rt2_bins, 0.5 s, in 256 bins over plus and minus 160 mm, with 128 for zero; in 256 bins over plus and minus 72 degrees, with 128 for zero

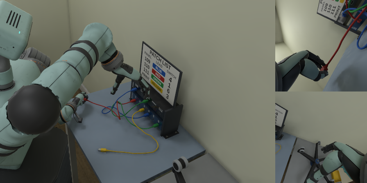R 404 0 1309, 0 0 -100, 100 0 0, 81, tips 13 -10 103, 18 89 104, 3 90 105. L 144 533 825, 20 76 -61, -26 -56 -79, 8, tips 13 -28 104, 20 -48 105, 5 -48 105. Base. Camera 420 -664 1824, 1 80 -61, 100 4 8

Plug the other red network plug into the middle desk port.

0 128 128 128 128 128 128 0 128 128 128 128 128 128 128 128 128 128 129 112 120 131 128 255 128 128 128 128 128 128 128 128 128 128 128 128
